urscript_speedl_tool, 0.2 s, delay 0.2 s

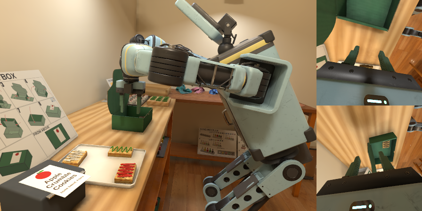R -147 96 1192, -8 94 -32, 98 3 -18, 54. L -105 209 832, 0 100 0, 99 0 -16, 57. Base. Camera 326, 1 22 98, 100 -5 0

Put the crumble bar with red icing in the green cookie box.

speedl(in_tool([0.000, 0.000, 0.000, 0.00, 0.00, 0.00]), a=5) # right
rq_move(129) # right
speedl(in_tool([-0.234, 0.063, -0.004, -0.01, -0.02, -0.07]), a=5) # left
rq_move(122) # left
set_base([0.000, 0.000, 0.00])
